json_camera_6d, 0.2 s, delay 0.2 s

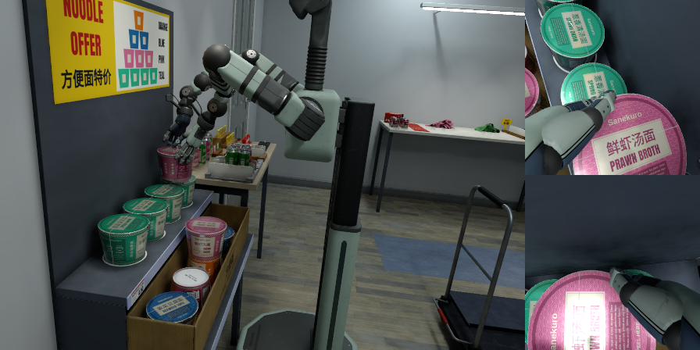R -323 -123 1446, 16 79 -59, -51 58 63, 25, tips 50 78 70, 28 112 90, 5 120 94, -17 111 92. L -294 -120 1416, -62 19 76, 19 -90 38, 29, tips 51 -79 71, 28 -117 86, 4 -124 91, -18 -113 90. Base. Camera 773, 7 -95 -29
{"right": {"position": [-0.323, -0.123, 1.446], "rotation": [-0.846, -0.200, -0.495, -0.509, 0.582, 0.634], "gripper": 0.025, "thumb": [0.050, 0.078, 0.070], "index": [0.028, 0.112, 0.090], "middle": [0.005, 0.120, 0.094], "ring": [-0.017, 0.111, 0.092]}, "left": {"position": [-0.294, -0.120, 1.416], "rotation": [-0.762, -0.386, -0.521, 0.194, -0.903, 0.384], "gripper": 0.029, "thumb": [0.051, -0.079, 0.071], "index": [0.028, -0.117, 0.086], "middle": [0.004, -0.124, 0.091], "ring": [-0.018, -0.113, 0.090]}, "base": [0.000, 0.000, 0.000]}

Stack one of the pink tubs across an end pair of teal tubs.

{"right": {"position": [-0.319, -0.123, 1.436], "rotation": [-0.933, -0.284, -0.221, -0.350, 0.570, 0.743], "gripper": 0.022, "thumb": [0.050, 0.078, 0.070], "index": [0.027, 0.108, 0.092], "middle": [0.004, 0.116, 0.097], "ring": [-0.015, 0.105, 0.096]}, "left": {"position": [-0.301, -0.121, 1.405], "rotation": [-0.841, -0.468, -0.271, 0.388, -0.872, 0.299], "gripper": 0.029, "thumb": [0.051, -0.079, 0.071], "index": [0.028, -0.117, 0.085], "middle": [0.004, -0.124, 0.091], "ring": [-0.015, -0.105, 0.096]}, "base": [0.000, 0.000, 0.000]}
